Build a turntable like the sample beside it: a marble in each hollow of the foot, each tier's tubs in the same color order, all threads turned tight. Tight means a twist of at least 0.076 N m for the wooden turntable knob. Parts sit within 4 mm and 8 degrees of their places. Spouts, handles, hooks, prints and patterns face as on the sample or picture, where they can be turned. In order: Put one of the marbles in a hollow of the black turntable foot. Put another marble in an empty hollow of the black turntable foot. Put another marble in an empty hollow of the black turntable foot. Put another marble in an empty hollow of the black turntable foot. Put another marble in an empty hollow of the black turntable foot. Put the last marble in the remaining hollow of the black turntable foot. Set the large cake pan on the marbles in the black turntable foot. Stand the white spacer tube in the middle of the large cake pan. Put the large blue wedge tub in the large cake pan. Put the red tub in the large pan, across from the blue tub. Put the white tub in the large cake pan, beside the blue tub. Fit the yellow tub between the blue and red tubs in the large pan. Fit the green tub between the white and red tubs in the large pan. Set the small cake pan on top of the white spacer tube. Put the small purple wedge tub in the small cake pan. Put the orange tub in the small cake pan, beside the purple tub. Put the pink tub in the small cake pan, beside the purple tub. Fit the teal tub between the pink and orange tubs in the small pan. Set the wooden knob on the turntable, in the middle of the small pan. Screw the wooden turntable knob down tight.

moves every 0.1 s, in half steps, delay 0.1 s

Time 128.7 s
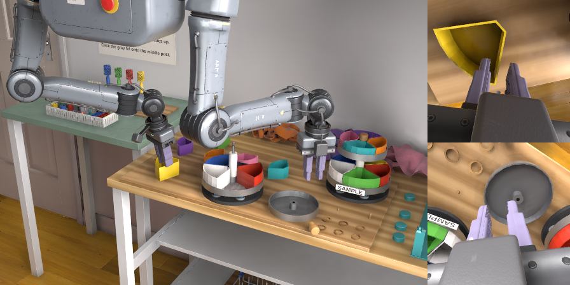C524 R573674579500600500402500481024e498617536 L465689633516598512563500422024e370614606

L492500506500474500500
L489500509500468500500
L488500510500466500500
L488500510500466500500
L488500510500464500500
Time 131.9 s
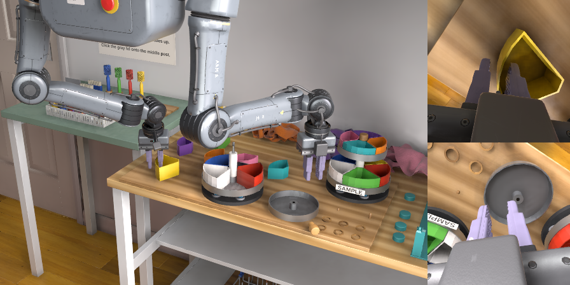C524 R573674579500600500402500481024e498617536 L455697642499598520600500504019e375615605

hold
hold
hold
Le494500505
Le488498517
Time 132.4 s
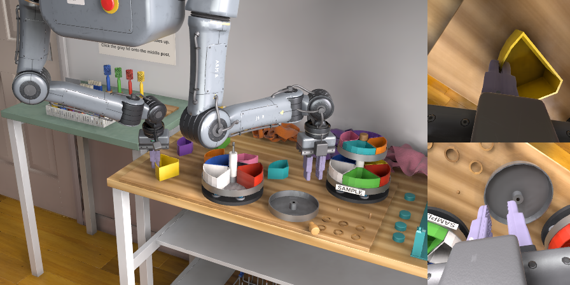C524 R573674579500600500402500481024e498617536 L455697642499598520600500504003e375615605

Le486496524
Le487494526
L500494500
L500478500e489494512
L505470503499504498500e490496510
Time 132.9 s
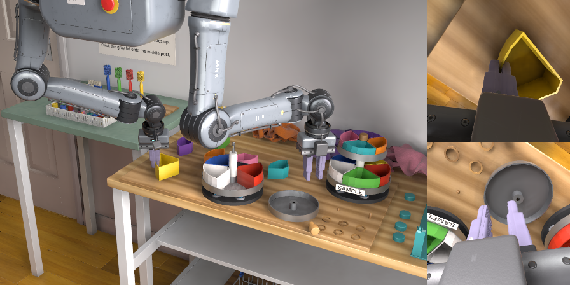C524 R573674580500600500402500481024e498617536 L455696642499598520600500504003e372614611

L514472514500512500500e501500507
L528478521500520500500
L541484531500530500500
L547486539500536500500
L550484542500536500500
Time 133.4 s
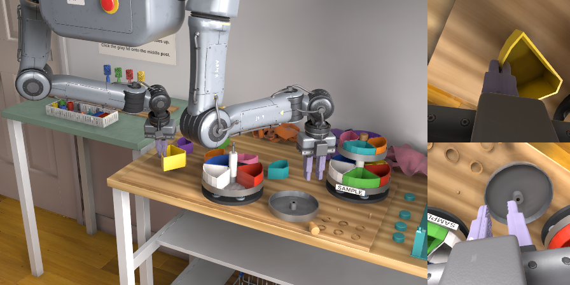C524 R573674579500600500402500481024e498617536 L462689648503598520599500485003e374615613

L550484539500536500500
L549486538500538500500
L550486539500538497500
L549486538499536498500
L548484534500536500500
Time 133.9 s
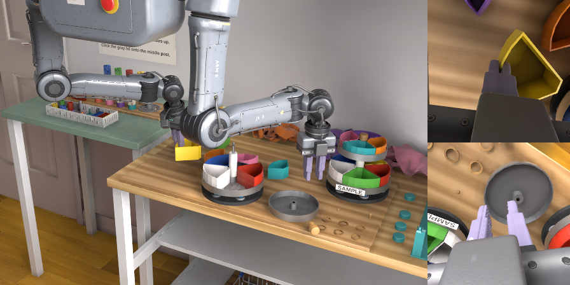C524 R573674579500600500402500481024e498617536 L477685660511598517585500448003e389617615

L548484528500536500500
L547484524500536500500
L546486519500536500500
L547486514500538500500
L546484506500538500500
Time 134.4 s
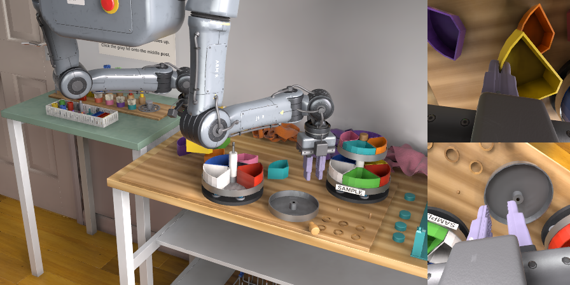C524 R573674579500600500402500481024e498617536 L489681665515598513565500424003e400616619

L547484501500538500500
L547486495500536500500
L547486488500536500500
L545484482500536500500
L545484479499536498500
